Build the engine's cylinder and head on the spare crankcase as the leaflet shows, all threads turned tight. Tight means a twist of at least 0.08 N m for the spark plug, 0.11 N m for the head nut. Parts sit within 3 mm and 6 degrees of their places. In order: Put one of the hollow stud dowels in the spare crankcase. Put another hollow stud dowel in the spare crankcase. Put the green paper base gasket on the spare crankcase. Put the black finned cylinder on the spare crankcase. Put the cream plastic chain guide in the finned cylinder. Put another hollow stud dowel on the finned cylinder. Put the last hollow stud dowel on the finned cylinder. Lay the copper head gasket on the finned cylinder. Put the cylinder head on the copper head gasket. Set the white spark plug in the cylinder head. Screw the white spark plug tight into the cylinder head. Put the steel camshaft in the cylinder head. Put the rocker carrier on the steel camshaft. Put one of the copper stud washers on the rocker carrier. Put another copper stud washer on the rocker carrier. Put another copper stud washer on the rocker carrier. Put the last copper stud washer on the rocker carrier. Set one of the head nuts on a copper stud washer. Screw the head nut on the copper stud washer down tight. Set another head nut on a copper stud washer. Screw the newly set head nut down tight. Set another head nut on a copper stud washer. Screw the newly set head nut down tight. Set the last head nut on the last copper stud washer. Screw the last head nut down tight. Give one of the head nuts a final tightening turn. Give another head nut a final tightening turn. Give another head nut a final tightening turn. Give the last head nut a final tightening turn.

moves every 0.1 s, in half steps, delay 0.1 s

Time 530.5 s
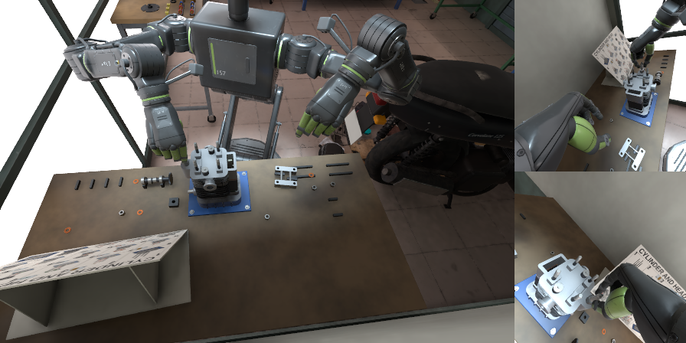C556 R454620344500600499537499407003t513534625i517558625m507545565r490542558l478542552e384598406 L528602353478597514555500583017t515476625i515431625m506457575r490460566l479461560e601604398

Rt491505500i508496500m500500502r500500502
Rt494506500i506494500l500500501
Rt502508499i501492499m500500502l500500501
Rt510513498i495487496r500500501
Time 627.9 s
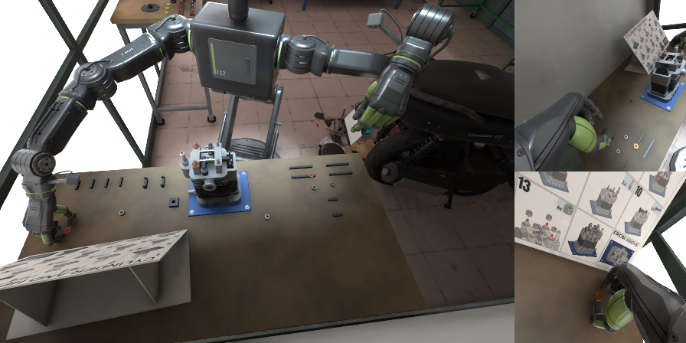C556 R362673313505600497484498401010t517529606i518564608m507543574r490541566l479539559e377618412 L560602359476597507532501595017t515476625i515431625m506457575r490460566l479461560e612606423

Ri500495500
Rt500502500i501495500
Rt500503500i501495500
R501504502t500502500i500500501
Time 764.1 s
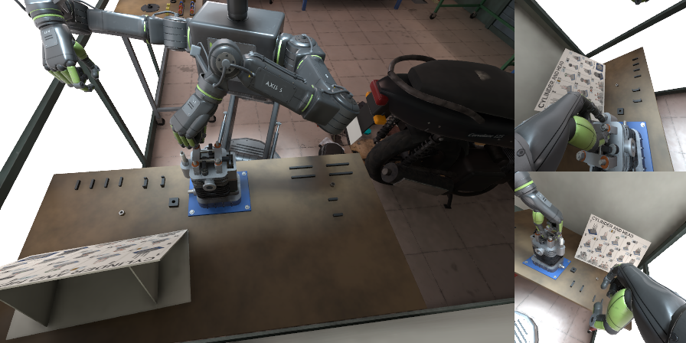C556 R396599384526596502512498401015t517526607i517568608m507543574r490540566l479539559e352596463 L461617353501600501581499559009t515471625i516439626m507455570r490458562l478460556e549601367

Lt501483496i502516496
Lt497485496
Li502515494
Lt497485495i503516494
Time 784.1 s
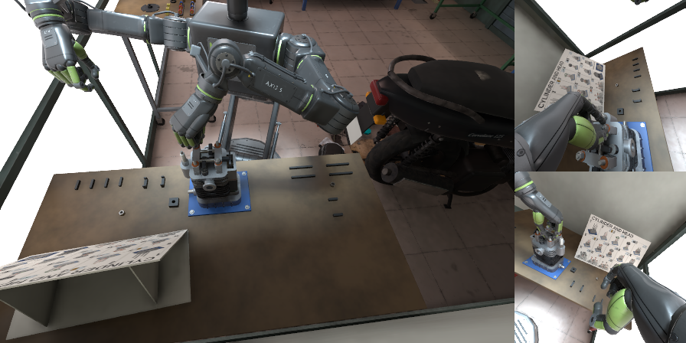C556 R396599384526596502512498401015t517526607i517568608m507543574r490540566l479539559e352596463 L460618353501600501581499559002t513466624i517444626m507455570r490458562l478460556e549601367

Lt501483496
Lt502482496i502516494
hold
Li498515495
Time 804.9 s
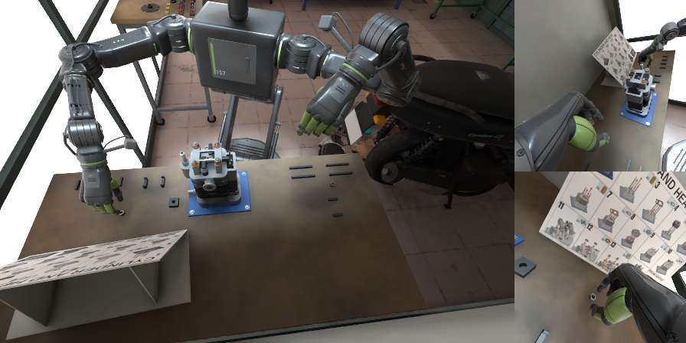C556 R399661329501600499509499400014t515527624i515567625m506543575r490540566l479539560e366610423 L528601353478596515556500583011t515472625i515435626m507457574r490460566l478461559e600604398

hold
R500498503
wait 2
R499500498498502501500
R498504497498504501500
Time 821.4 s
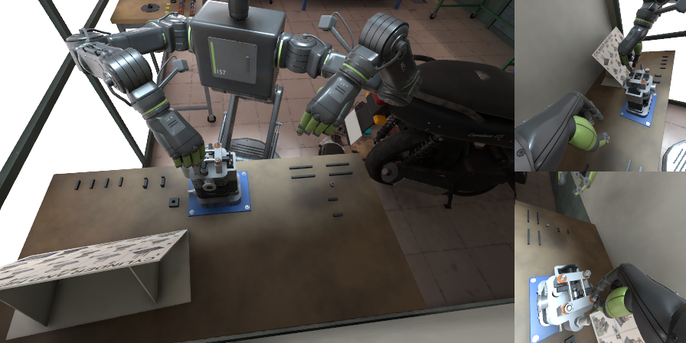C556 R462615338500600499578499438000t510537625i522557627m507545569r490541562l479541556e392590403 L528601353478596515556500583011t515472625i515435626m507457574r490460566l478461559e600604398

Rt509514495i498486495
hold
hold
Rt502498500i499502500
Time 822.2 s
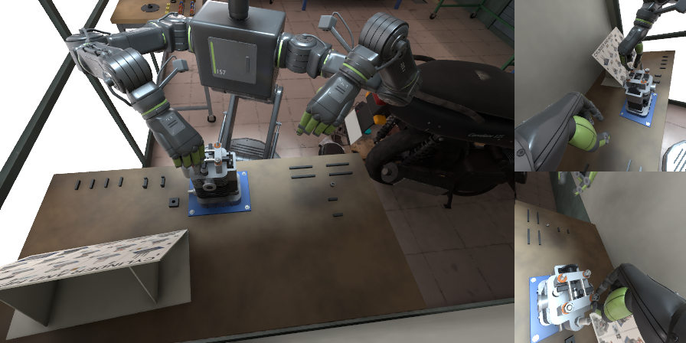C556 R462615338500600499578499438007t516531624i516562625m507545569r490541562l479541556e392590403 L528601353478596515556500583011t515472625i515435626m507457574r490460566l478461559e600604398

Rt488505500i511495500
Rt492507500i508494500
Rt499509499i501492499
Rt507512498i495488497
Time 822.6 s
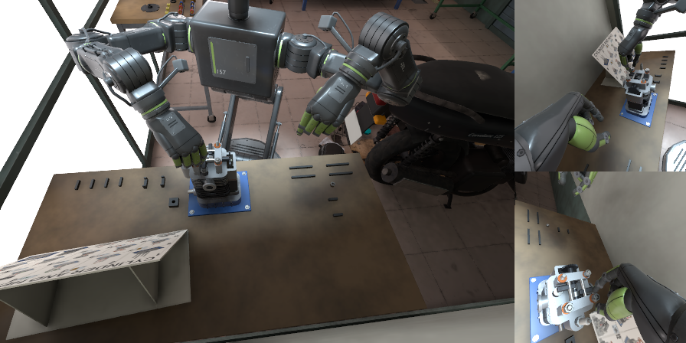C556 R462615338500600499578499438002t504534624i527558626m507545569r490541562l479541556e392590403 L528601353478596515556500583011t515472625i515435626m507457574r490460566l478461559e600604398

Rt511513498i494486496
Rt511507499i495490497
Rt511507499
R497500502t511508498i496490496
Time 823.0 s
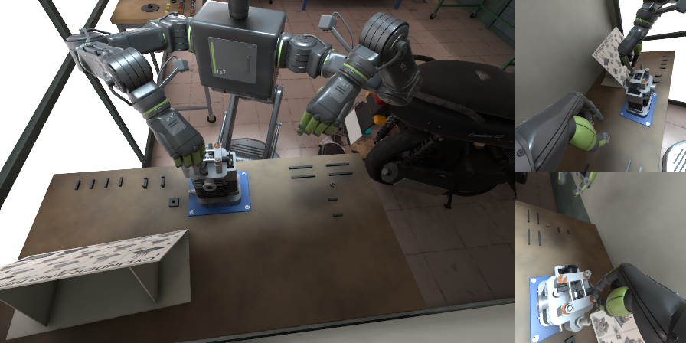C556 R462615338500600499578499438000t506540624i524555626m507545569r490541562l479541556e392590403 L528601353478596515556500583011t515472625i515435626m507457574r490460566l478461559e600604398

Rt511509497i497489495
Rt511511496i497488495
Ri497487494
Rt510513495
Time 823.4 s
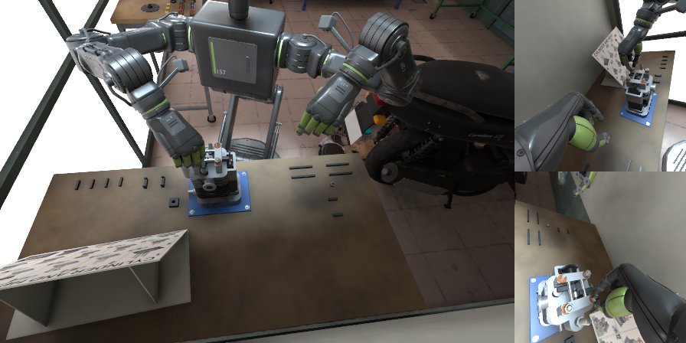C556 R462615338500600499578499438000t510537625i521557626m507545569r490541562l479541556e392590403 L528601353478596515556500583011t515472625i515435626m507457574r490460566l478461559e600604398

Ri498486495
hold
Rt503499500i498501500
Rt502496500i499504500
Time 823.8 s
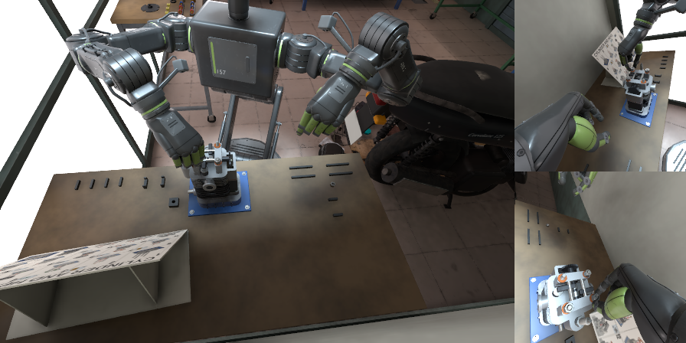C556 R462615338500600499578499438002t514535625i516559626m507545569r490541562l479541556e392590403 L528601353478596515556500583011t515472625i515435626m507457574r490460566l478461559e600604398

Rt501495499
Rt497497499i502503499
Rt492500500i507500500
Rt489504500i511497500
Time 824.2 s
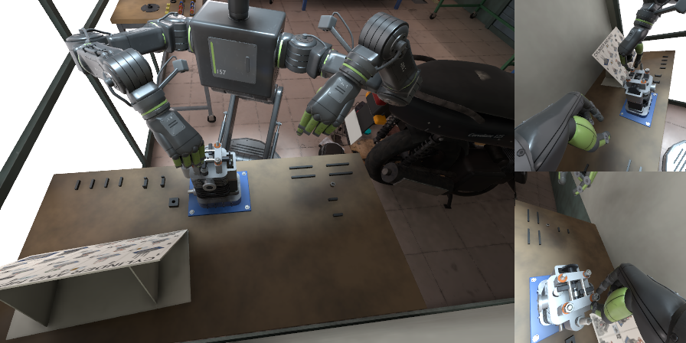C556 R462615338500600499578499438008t515531624i516562626m507545569r490541562l479541556e392590403 L528601353478596515556500583011t515472625i515435626m507457574r490460566l478461559e600604398

Rt490506500i510495500
Rt496508500i504493499
Rt504510499i497489497
Rt510513498i494486496
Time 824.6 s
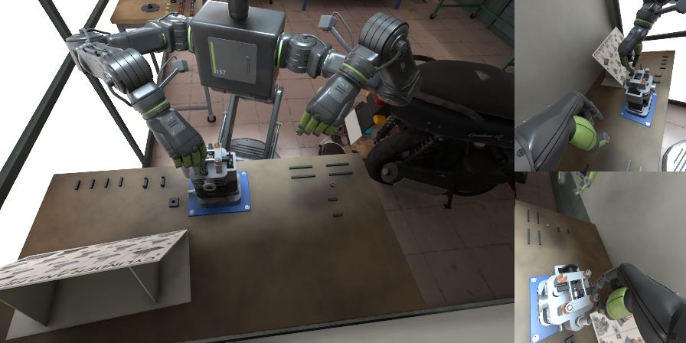C556 R462615338500600499578499438001t503536624i527558626m507545569r490541562l479541556e392590403 L528601353478596515556500583011t515472625i515435626m507457574r490460566l478461559e600604398

Rt512508499i495490497
hold
Rt511508498i496490496
hold
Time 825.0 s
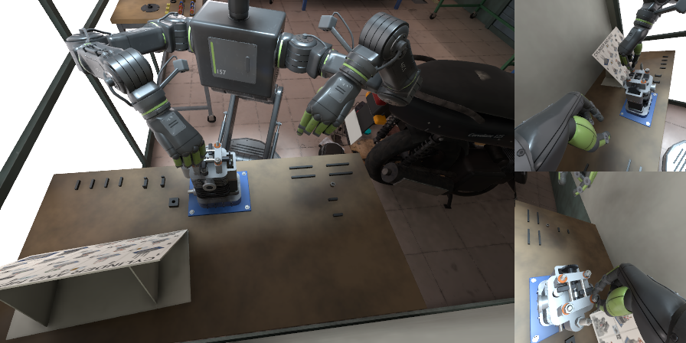C556 R462615338500600499578499438000t507538625i524556626m507545569r490541562l479541556e392590403 L528601353478596515556500583011t515472625i515435626m507457574r490460566l478461559e600604398

Rt510510496i496489495
Rt510511496i496488495
Rt510513495i497487495
Ri498486495
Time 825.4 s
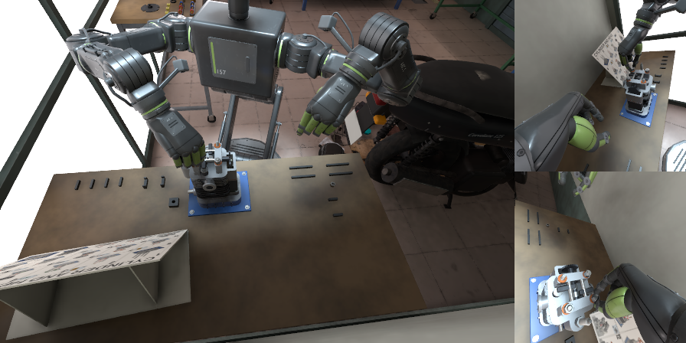C556 R462615338500600499578499438000t510536625i520558626m507545569r490541562l479541556e392590403 L528601353478596515556500583011t515472625i515435626m507457574r490460566l478461559e600604398

Rt508515495
Rt503500500i499500500
Rt502497500i500503500
Rt501495499i499504499
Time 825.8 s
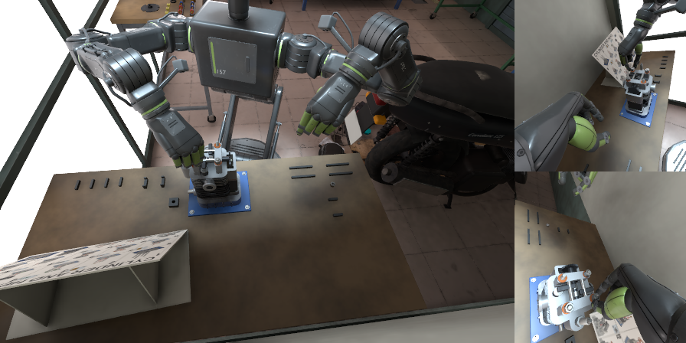C556 R462615338500600499578499438002t515534625i516559626m507545569r490541562l479541556e392590403 L528601353478596515556500583011t515472625i515435626m507457574r490460566l478461559e600604398

Rt499497499i501503499
Rt493499500i505501500
Rt489503500i510498500
Rt489505500i511495500
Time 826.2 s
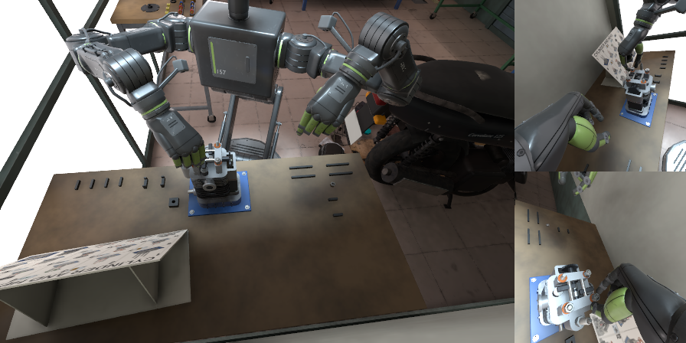C556 R462615338500600499578499438008t514530624i517563626m507545569r490541562l479541556e392590403 L528601353478596515556500583011t515472625i515435626m507457574r490460566l478461559e600604398

Rt494507500i507494500
Rt502509500i500491499
Rt508512498i494487496
Rt511513497i494486495
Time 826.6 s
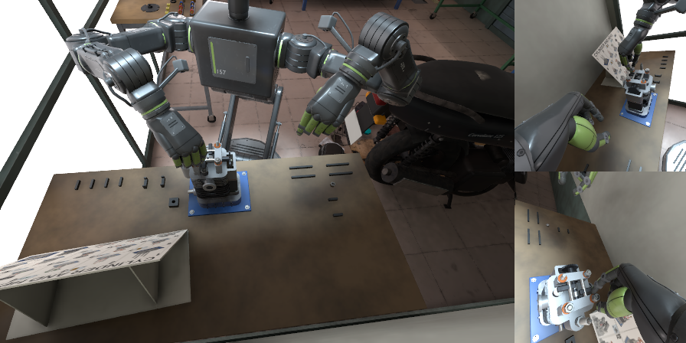C556 R462615338500600499578499438000t504537625i527556626m507545569r490541562l479541556e392590403 L528601353478596515556500583011t515472625i515435626m507457574r490460566l478461559e600604398

Rt511507499i496490497
Rt511507499i496491497
Rt511508498i496490496
Rt510509497i495489495
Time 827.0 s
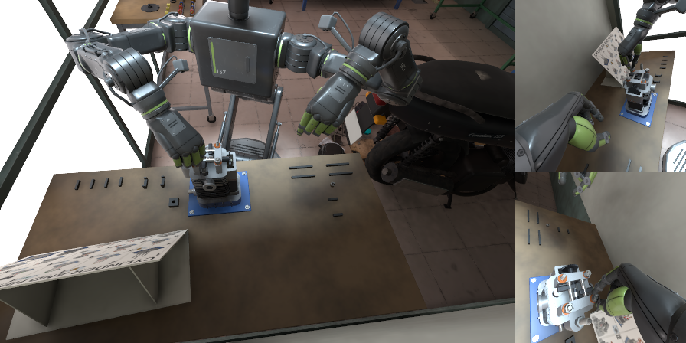C556 R462615338500600499578499438000t508538625i524556626m507545569r490541562l479541556e392590403 L528601353478596515556500583011t515472625i515435626m507457574r490460566l478461559e600604398

Rt510511496
Rt510512495i496487494
hold
Rt508514495i499486495
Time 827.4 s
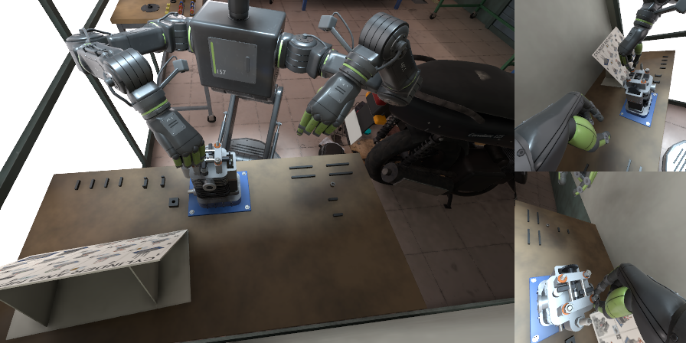C556 R462615338500600499578499438001t511535625i519558626m507545569r490541562l479541556e392590403 L528601353478596515556500583011t515472625i515435626m507457574r490460566l478461559e600604398

hold
Rt502499499i499502500
Rt501496500i499504500
Rt500496500i500504500
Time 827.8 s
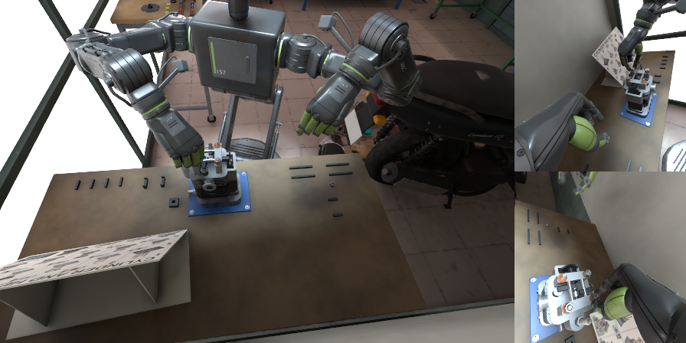C556 R462615338500600499578499438003t515534625i516559626m507545569r490541562l479541556e392590403 L528601353478596515556500583011t515472625i515435626m507457574r490460566l478461559e600604398

Rt496497500i504502500
Rt491501500i509499500
Rt488504500i511496500
Rt491507500i508494500
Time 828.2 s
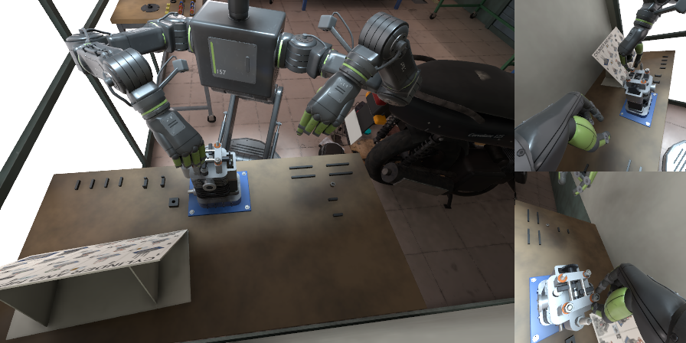C556 R462615338500600499578499438008t512530625i520562626m507545569r490541562l479541556e392590403 L528601353478596515556500583011t515472625i515435626m507457574r490460566l478461559e600604398

Rt498508499i502493499
Rt506511498i496489497
Rt511513497i494486495
Rt511507499i495490497
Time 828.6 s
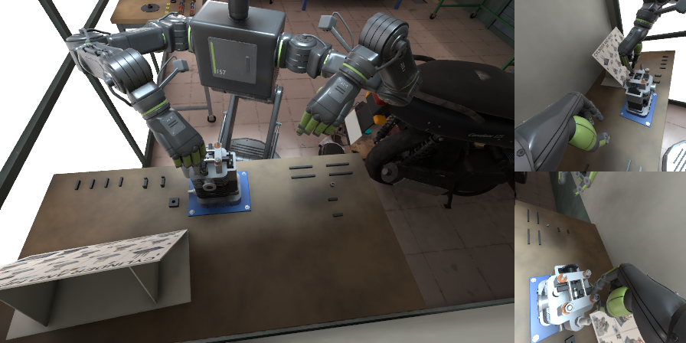C556 R462615338500600499578499438000t506539624i526555626m507545569r490541562l479541556e392590403 L528601353478596515556500583011t515472625i515435626m507457574r490460566l478461559e600604398

Rt511507499
Rt511508498i496490496
Ri496489495
Rt510510496
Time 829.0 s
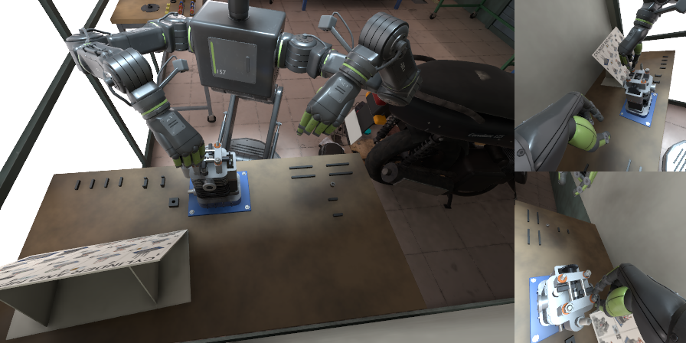C556 R462615338500600499578499438000t508538625i523556627m507545569r490541562l479541556e392590403 L528601353478596515556500583011t515472625i515435626m507457574r490460566l478461559e600604398

Rt510512496i497487495
Rt510513495i497487495
Ri498486495
hold
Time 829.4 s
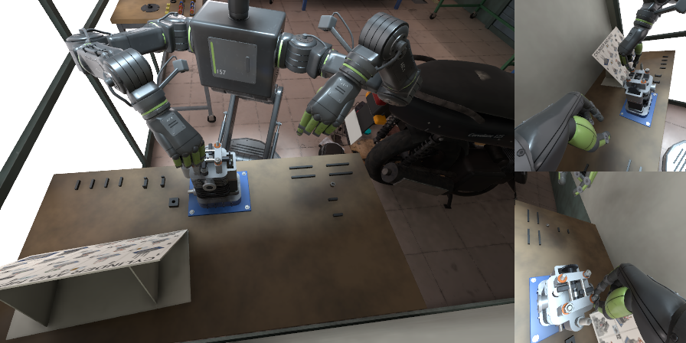C556 R462615338500600499578499438001t512536625i519558626m507545569r490541562l479541556e392590403 L528601353478596515556500583011t515472625i515435626m507457574r490460566l478461559e600604398

Rt503499500i499500500
Rt502497500i498503500
Rt502496499i499504499
Rt498497499i501503499
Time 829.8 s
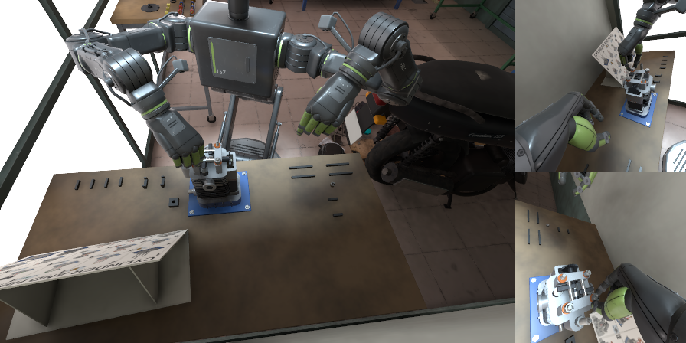C556 R462615338500600499578499438004t515533625i516560627m507545569r490541562l479541556e392590403 L528601353478596515556500583011t515472625i515435626m507457574r490460566l478461559e600604398

Rt493499500i507501500
Rt488503500i510497500
Rt489506500i511495500
Rt495507500i505493500
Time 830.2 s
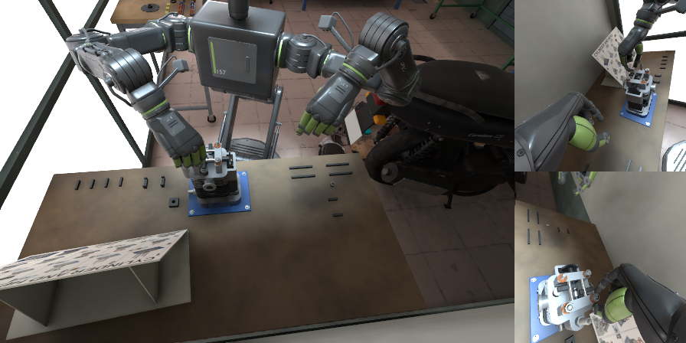C556 R462615338500600499578499438007t509531624i522562626m507545569r490541562l479541556e392590403 L528601353478596515556500583011t515472625i515435626m507457574r490460566l478461559e600604398

Rt503510499i498491498
Rt510512498i494487496
Rt510512497i494486495
Rt511507499i496490497
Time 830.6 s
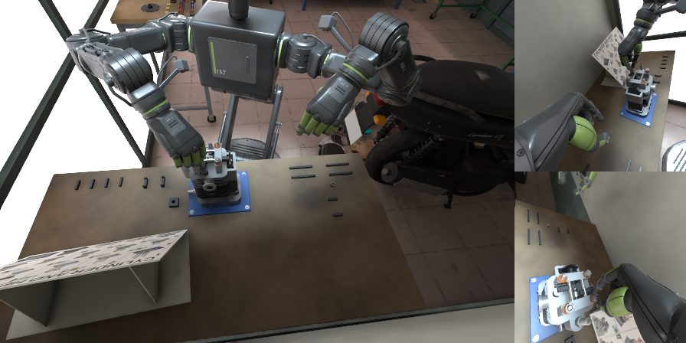C556 R462615338500600499578499438000t506540624i525555626m507545569r490541562l479541556e392590403 L528601353478596515556500583011t515472625i515435626m507457574r490460566l478461559e600604398

hold
Rt511508498i496490496
R497500502t511509497i496489495
Rt511511496i496488495
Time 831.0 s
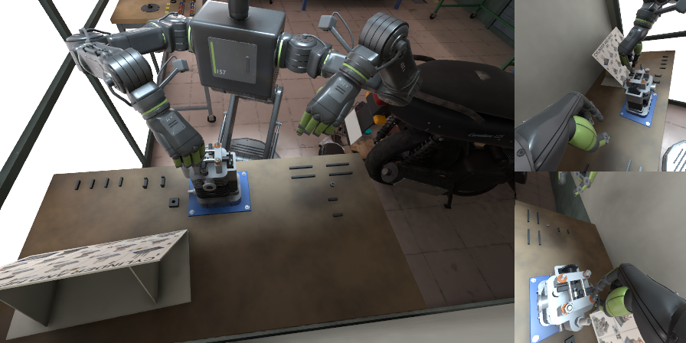C556 R462615338500600499578499438000t508538625i523556627m507545569r490541562l479541556e392590403 L528601353478596515556500583011t515472625i515435626m507457574r490460566l478461559e600604398

Rt510512495i497487494
Rt509513495i497486494
Rt508514495
Ri500485495
